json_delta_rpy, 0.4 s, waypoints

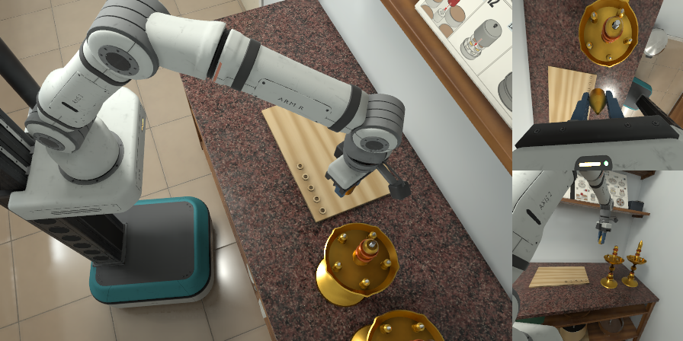R 649 -204 347, -1 1 -100, -84 -55 0, 30. Base. Camera 456 -515 1060, 2 45 -89, 100 -8 -2

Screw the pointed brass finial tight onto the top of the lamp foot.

{"arm": {"position": {"x": 11.6, "y": -83.8, "z": 17.9}, "rotation": {"roll": -0.5, "pitch": 0.1, "yaw": 5.7}, "grip": 0.18}, "base": {"forward": -0.2, "left": 0.0, "turn_left": 0.0}}
